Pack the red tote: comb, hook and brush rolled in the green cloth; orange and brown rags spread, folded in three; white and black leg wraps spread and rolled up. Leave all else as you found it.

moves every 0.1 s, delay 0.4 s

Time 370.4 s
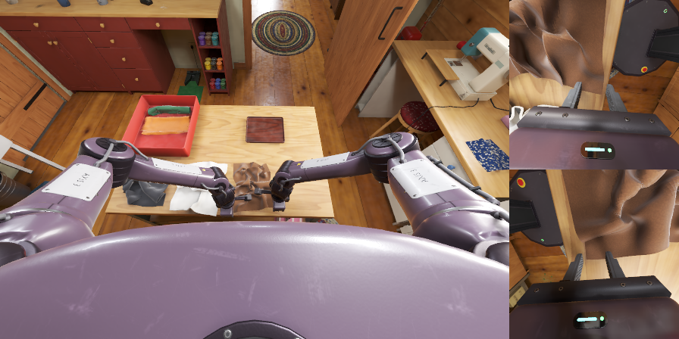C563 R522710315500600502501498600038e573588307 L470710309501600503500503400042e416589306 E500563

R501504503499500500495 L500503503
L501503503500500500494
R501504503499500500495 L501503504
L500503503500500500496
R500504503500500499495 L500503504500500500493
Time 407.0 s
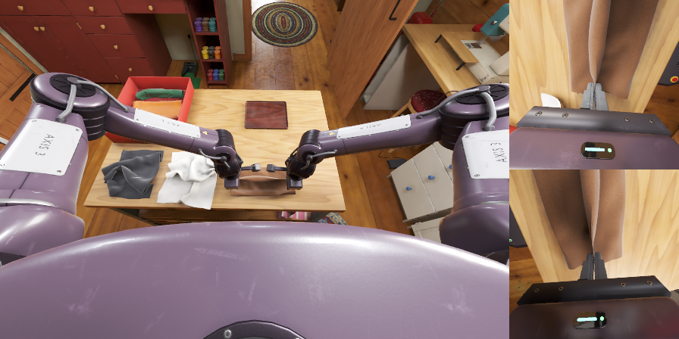C563 R533675329500597523501477597003e590562309 L478675330501597523500523403002e419562316 E500563

hold
hold
hold
R499502501499500500500
R499503498495500500500 L500503498495500500500
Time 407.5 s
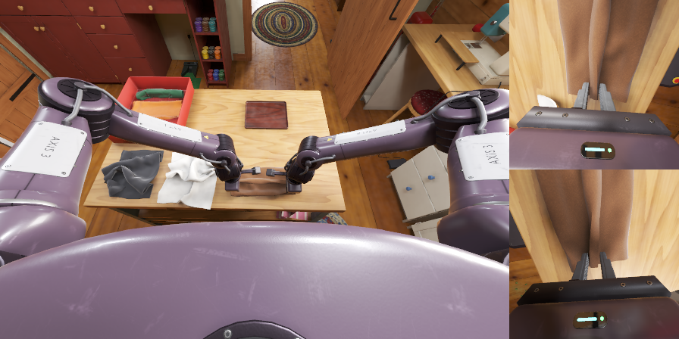C563 R533677328501597524501476597022e590563309 L478677330501597524500524403021e419563316 E500563

R499504495491500500500 L500504495491500500500
R500504495489500500500 L499504494489500500500e501496501
R500503494489500500500 L500504494489500500500
R500503493493500500500 L500503493493500500500
R500502491 L500502491
R500501490 L500501490
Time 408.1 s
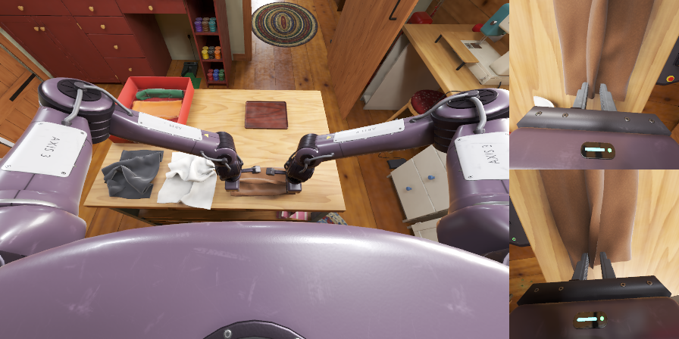C563 R532677326501599516501484599022e589563309 L478677328501599516500516401021e420563316 E500563

R500501490 L500501490
R500502491 L500502491
R499502492 L500502491
R499502491 L500502491
R499500491500500500520 L500500491500500500520
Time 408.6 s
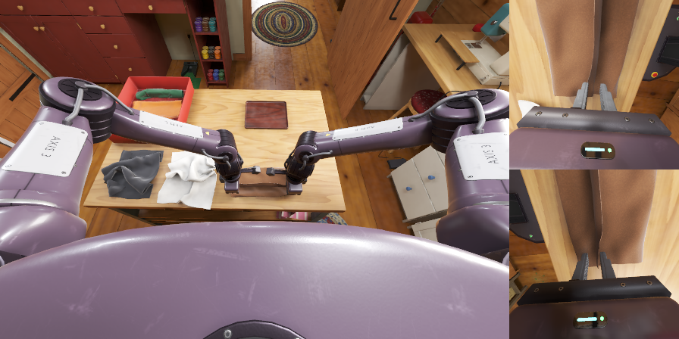C563 R532677321500600507501493600022e590563309 L478677323501600507499507400021e419563316 E500563

R496493495 L503493494
R493485500500500500540e500489502 L507485498500500500540
R492481501e499486503 L508482499
R492483501 L507483499
R495490502 L505490500
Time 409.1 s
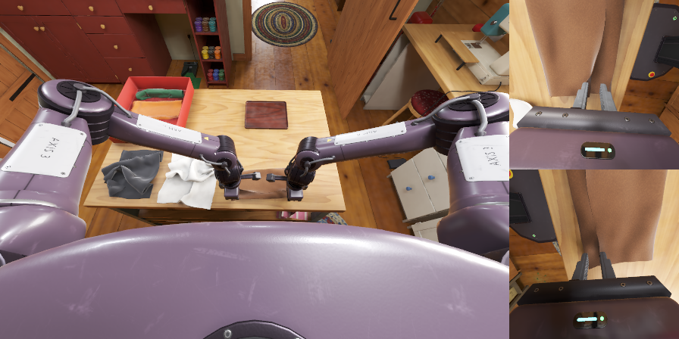C563 R532677316500600507501493600022e591563308 L478676317501600507499507400021e418563316 E500563

L502498500
hold
hold
R499502501
hold
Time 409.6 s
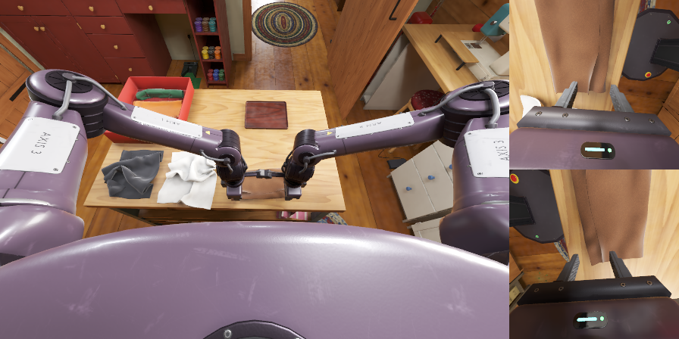C563 R529668316500600508501492600062e590559309 L482668316501600508499508400061e419559317 E500563

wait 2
R498506504499499500504 L503506502499499500504
R497510506499498500507 L506510503499498500507
R496511507499497500500 L507511504499497500500
R496511507499497500510 L507511504499497500510
R496510507499498500500 L507511503499498500500e511503502
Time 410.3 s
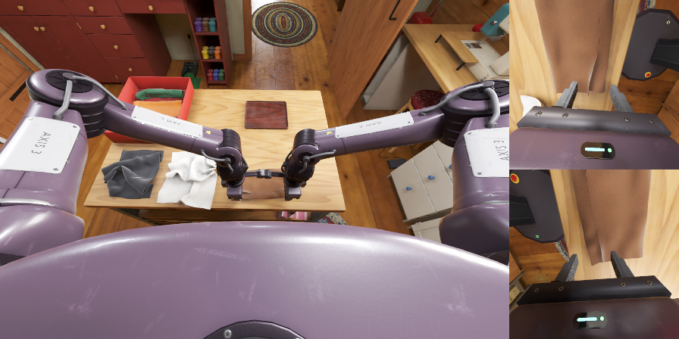C563 R528669316500600507500493600062e590560310 L482669316501600507500507400061e420560317 E500563

R496510506499498500500 L506511503499498500500
R498511504 L504511503
R500511502 L501511501
R500511501 L499510501
R499510501 L500510501
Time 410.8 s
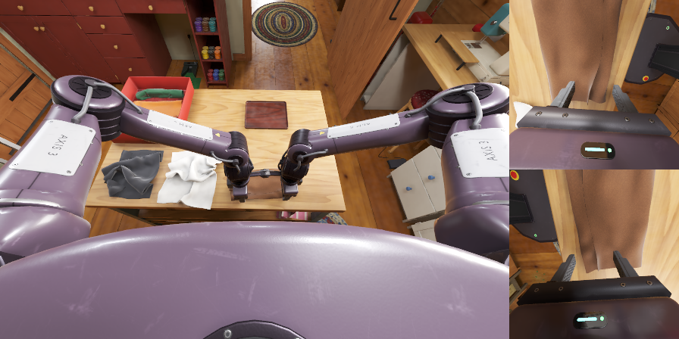C563 R526674319500600505495495600072e586562311 L486674317500600505505505400071e425563318 E500563

R499510501 L500511501
R500510501 L500511501
R500507501
R500503502500500500494 L500503502500500500494
hold
